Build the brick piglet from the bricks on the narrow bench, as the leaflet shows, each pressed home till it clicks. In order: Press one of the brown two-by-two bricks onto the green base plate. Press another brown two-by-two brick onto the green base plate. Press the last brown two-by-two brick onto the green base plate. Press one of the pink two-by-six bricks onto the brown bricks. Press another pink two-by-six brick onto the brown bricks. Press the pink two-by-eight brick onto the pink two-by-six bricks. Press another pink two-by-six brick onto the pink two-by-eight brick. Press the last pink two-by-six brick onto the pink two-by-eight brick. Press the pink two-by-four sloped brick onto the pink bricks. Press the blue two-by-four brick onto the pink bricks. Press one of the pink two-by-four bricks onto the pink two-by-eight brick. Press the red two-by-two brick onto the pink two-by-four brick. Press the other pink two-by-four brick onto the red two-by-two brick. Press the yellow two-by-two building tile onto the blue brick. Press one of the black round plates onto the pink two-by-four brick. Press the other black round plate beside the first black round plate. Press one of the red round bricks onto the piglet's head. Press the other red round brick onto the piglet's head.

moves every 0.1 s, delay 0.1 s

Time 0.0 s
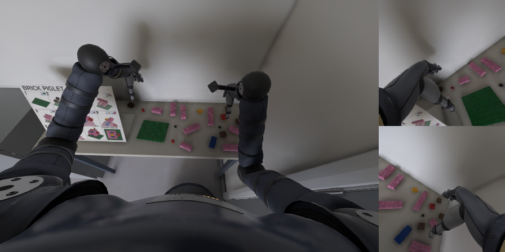C558 R542603343500600500509500600096t515488623i521606624m504606625r487607622l472604602e558619276 L442598363500600500491500400096t515512623i521394624m504394625r487393622l472396602e395595290

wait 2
Ri501500500r500489501l500498501
Ri502500500m501500500r500458494l502476507
Ri502500500m502500500r502437467l506446496
Rm502500500r503449447l507439468
Rr502476456l505461455
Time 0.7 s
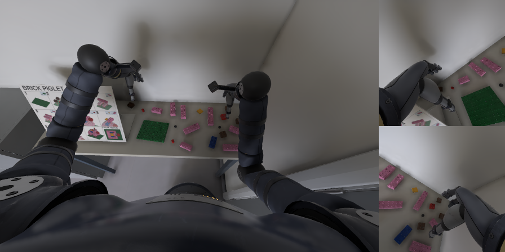C558 R542603343500600500509500600096t515488623i523605624m506606625r489543591l477550598e558619276 L442598363500600500491500400096t515512623i521394624m504394625r487393622l472396602e395595290

Rr501496479l501488464
Rl500500486
Rr500500498l501500497
R500498500r500501496l501501497 L500497500
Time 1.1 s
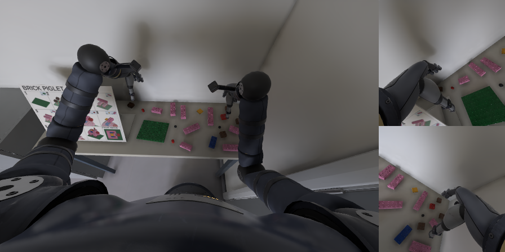C558 R542603343500600500509500600096t515488623i523606624m506606625r490539570l479538563e558619276 L442598363500600500491500400096t515512623i521394624m504394625r487393622l472396602e395595290

R500492500l500501497e500492500 L500492500e500492500
R500483500r500500498e500483499 L500484500e500483499
R500476500r500500499l500500499e500477500 L500477499e500477500
R500473499e499476503 L500472499e500476502
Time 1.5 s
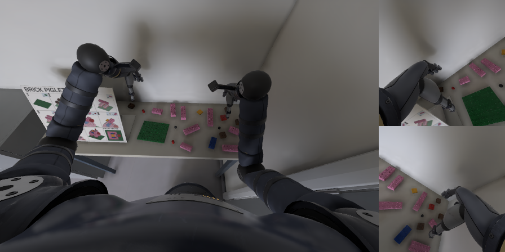C559 R542603343500600500509500600096t515488623i523606624m506606625r490540566l478539560e558618277 L442597363500600500491500400096t515512623i521394624m504394625r487393622l472396602e395594290

R500474499e499477503 L500474500e500477503
R500479500e500479501 L500479500e500479501
R500481500e501480500 L500481500e500480500
R500480500e500480500 L500480500e500480500
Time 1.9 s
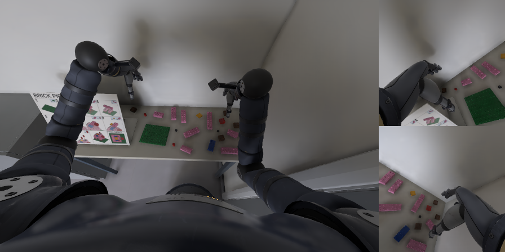C558 R542601343500600500509500600096t515488623i523606624m506606625r490540566l479539560e558617278 L442596362500600500491500400096t515512623i521394624m504394625r487393622l472396602e395593291

R500480500e500480499 L500480500e500480500
R500481500e500480498 L500481500e500480499
R500486500e501482494 L500485500e500482497
R501493500e501490495 Le500489497
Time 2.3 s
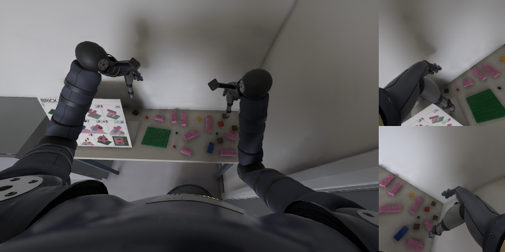C558 R542603343500600500509500600096t515488623i523606624m506606625r490540566l479539560e558619277 L442597363500600500491500400096t515512623i521394624m504394625r487393622l472396602e395595290

hold
L500500500
hold
hold
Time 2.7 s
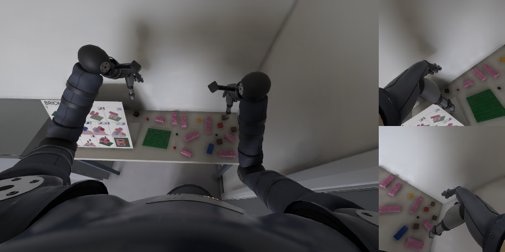C558 R542603343500600500509500600096t515488623i523606624m506606625r490540566l479539560e558619276 L442598363500600500491500400096t515512623i521394624m504394625r487393622l472396602e395595290

hold
R500499499 B500500503
B500500508
B500500515
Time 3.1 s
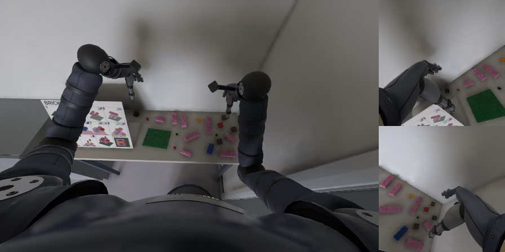C558 R542603343500600500509500600096t515488623i523606624m506606625r490540566l479539560e558619276 L442598363500600500491500400096t515512623i521394624m504394625r487393622l472396602e395595289

B500500523
R498500500 B500500530
L499499499 B500500536
B500500541
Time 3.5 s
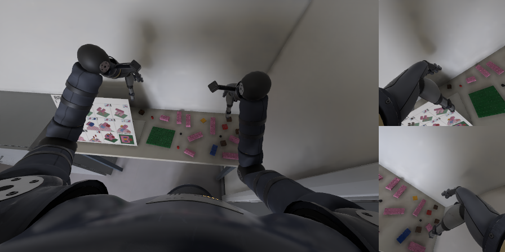C558 R542603343500600500509500600096t515488623i523606624m506606625r490540566l479539560e557619277 L442598363500600500491500400096t515512623i521394624m504394625r487393622l472396602e394595288

R500499500 L499500499 B500500547
B500500553
B500500559
B500500564
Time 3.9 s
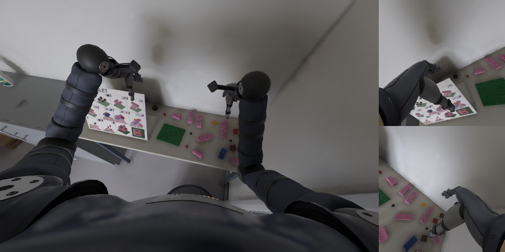C558 R542603343500600500509500600096t515488623i523606624m506606625r490540566l479539560e556619278 L442598362500600500491500400096t515512623i521394624m504394625r487393622l472396602e393595287

R499500500 B500500568
B500500572
B500500575
B500500578
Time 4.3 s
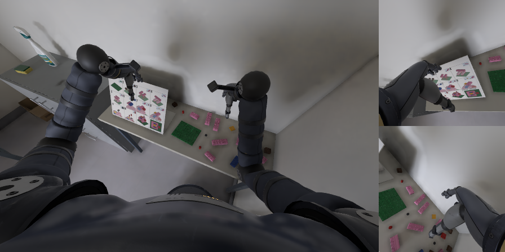C558 R542603343500600500509500600096t515488623i523606624m506606625r490540566l479539560e556619278 L442598362500600500491500400096t515512623i521394624m504394625r487393622l472396602e393595286

R499499499 L499499499 B500500581
B500500583
B500500585
B500500586
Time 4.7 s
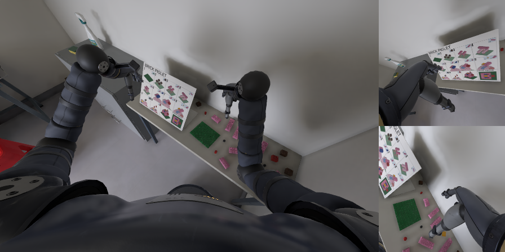C558 R541603343500600500509500600096t515488623i523606624m506606625r490540566l479539560e556619278 L441598362500600500491500400096t515512623i521394624m504394625r487393622l472396602e393595286

B500500586
B500500585
B500500585
B500500584
